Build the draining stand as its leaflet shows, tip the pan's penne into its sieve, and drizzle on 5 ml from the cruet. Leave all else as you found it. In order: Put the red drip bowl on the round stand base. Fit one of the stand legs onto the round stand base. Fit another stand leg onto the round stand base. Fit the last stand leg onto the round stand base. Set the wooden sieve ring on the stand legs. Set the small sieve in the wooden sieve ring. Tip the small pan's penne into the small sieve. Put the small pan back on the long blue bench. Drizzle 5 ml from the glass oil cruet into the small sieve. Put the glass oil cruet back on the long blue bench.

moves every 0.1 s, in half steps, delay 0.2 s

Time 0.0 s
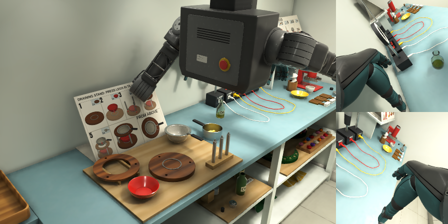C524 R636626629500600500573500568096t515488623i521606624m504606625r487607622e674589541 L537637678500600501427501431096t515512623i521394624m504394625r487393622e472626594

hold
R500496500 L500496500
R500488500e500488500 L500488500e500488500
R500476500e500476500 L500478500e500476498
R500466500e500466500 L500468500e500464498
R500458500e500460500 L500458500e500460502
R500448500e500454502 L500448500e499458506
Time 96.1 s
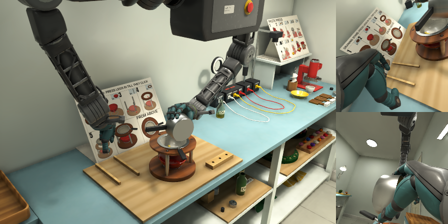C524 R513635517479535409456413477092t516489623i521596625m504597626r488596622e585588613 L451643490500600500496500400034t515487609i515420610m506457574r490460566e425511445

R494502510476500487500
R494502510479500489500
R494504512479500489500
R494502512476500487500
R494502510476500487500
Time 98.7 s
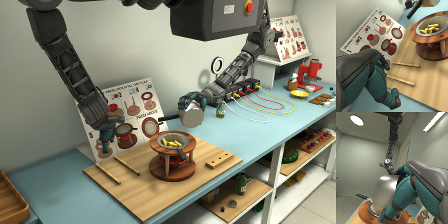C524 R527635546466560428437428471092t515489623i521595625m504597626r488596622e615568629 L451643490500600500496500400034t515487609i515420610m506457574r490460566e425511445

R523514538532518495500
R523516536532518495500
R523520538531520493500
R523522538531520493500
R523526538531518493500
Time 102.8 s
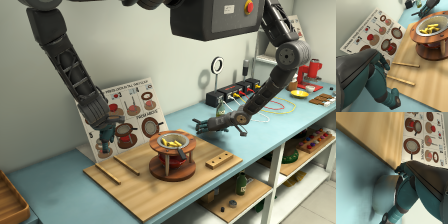C524 R557684600492571570401500489096t515475615i521619616m504620617r488620614e616571538 L451643490500600500496500400034t515487609i515420610m506457574r490460566e425511445

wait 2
R501488494t500507505i500488508m500488508r500489507
R503474487t500511507r500488507e516480488
R505454476t500510506i500484507m500487506r500488506e528464481
R507440476t500507503i500484503m500486502r500488503e536452479
R520444499506494501500t500515503i500487501m500488501r500490501e545460498
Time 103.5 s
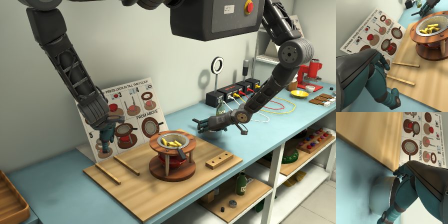C524 R557679598493571570401500489096t515484621i521605624m504608625r488608620e619566536 L451643490500600500496500400034t515487609i515420610m506457574r490460566e425511445

R534458533511486504500i500490499m500488500r500487500e552476527
R547480567514482505500t500508501i500497499m500495500r500489500e552498556 L500500502
R551498587515480505500t500506500i500497500m500495500r500495500e546514575
R553508596518480506500t500505500i500499500m500496500r500497500e539522585
R553510596518480506500t500505500
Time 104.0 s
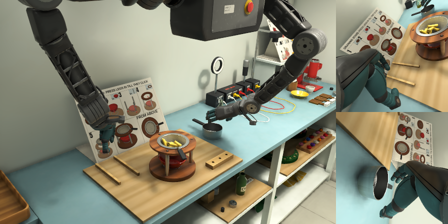C524 R566670608482564575403499477078t515499624i521591625m504593625r488591622e632562545 L451643490500600500496500400034t515487609i515420610m506457574r490460566e425511445

R555510594517480504500t500504500i500497500m500499500
R553508592515480505500t500512501i500493501m500497500
R550508589515480505500t500501500i500501500m500499500
R545508580513482503500i500503500
R532506558509488502500m500501500
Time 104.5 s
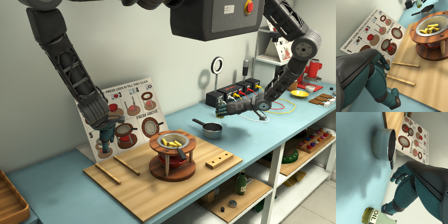C524 R580672634464550579409499459063t515509625i521586626m504588625r488590621e637567568 L451643490500600500496500400034t515487609i515420610m506457574r490460566e425511445

R520504534506494501500
R508502515
R503500503
R500500500500500500500
hold
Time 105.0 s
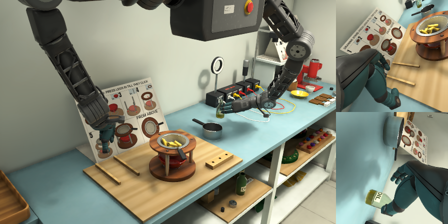C524 R585672643459545579411500454070t515505624i521589626m504589625r488590621e636570576 L451643490500600500496500400034t515487609i515420610m506457574r490460566e425511445

hold
R494506510
R489516521
R481526533
R477532540
R476536545
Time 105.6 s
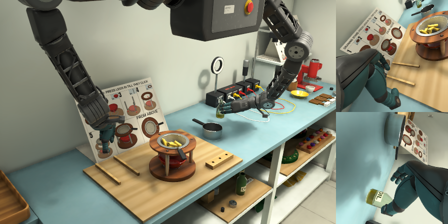C524 R583674646459545579411500453070t515505624i521589626m504589625r488590621e633573579 L451643490500600500497500400034t515487609i515420610m506457574r490460566e425511445

R476534545
R480528536
R486520526
R494512512
R499504502
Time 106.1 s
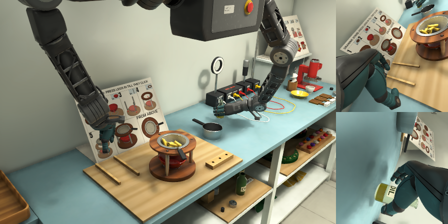C524 R577683657459545579412500453070t515505624i521589626m504589625r488590621e623581589 L451643490500600500497500400034t515487609i515420610m506457574r490460566e425511445

hold
hold
Rt500505500i500496500m500495500r500495500
hold
Rt500505500i500496500m500495500r500495500
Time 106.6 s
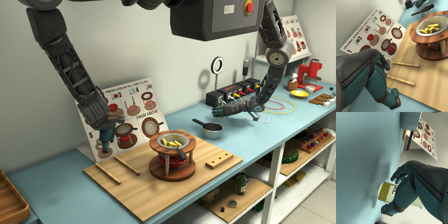C524 R577684658459545579411500454065t515507624i521587626m504586625r488587621e622581590 L451643490500600500496500400034t515487609i515420610m506457574r490460566e425511445

Rt500505500i500495500m500495500r500495500
Ri500495500m500495500r500495500
Rt500504500i500495500m500495500r500495500
Rt500504500i500495500m500495500r500495500
Rt500504500i500495500m500495500r500495500
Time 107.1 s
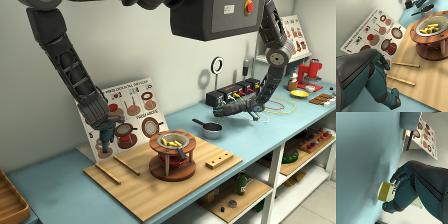C524 R577684658459545579411500454051t515513624i521580626m504579625r488579621e622581590 L451643490500600500496500400034t515487609i515420610m506457574r490460566e425511445

Rt500504500i500495500m500495500r500495500
Rt500504500i500495500m500495500r500495500
Rt500499500i500495500m500500499r500495500
Rt500505499i500497499m500498499r500495500
Rt501518497i500493498m500496498r500499500
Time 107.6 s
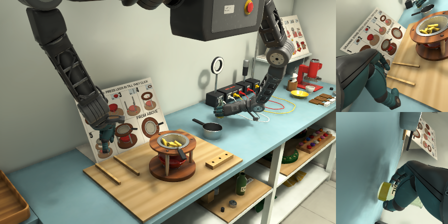C524 R577684658459545579411500454045t515515625i521574626m504574626r488573622e622581590 L451643490500600500496500400034t515487609i515420610m506457574r490460566e425511445

Rt502529493i500488497m500492498r500497499
R500498500t502530493i500486497m500492498r500496499
R500488500t502529493i499484497m500490498
R500474498500498500500
R497462488498494500500t500529493
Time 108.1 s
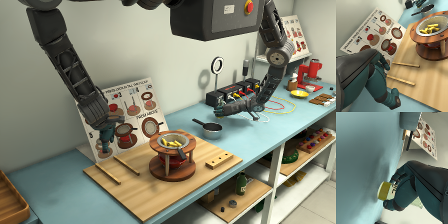C524 R577683658459545579411500454042t516518624i521574625m504574625r488572622e623581589 L451643490500600500496500400034t515487609i515420610m506457574r490460566e425511445

R492456475496492499500i500484496
R480458449493484496500
R470462427490476494500
R466464416488472494500
R463464412486470495500
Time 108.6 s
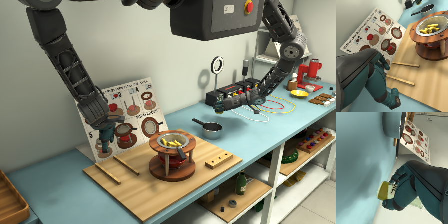C524 R572673647451551571418500443041t517517624i521573625m503573625r487571622e636570585 L451643490500600500496500400034t515487609i515420610m506457574r490460566e425511445

R463464412486470493500
R463466412486470493500
R462466410486468493500
R462466410486468495500t499529492m501491497
R463466412486470495500
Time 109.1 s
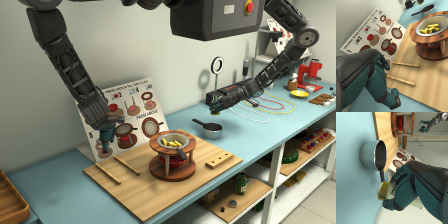C524 R562664622438562548436497423041t517517624i521573625m503573625r487571622e646557592 L451643490500600500496500400034t515487609i515420610m506457574r490460566e425511445

R461466413484470493500
R459464413486470493500
R459464413486470493500
R461466411484468493500
R461466413486468493500
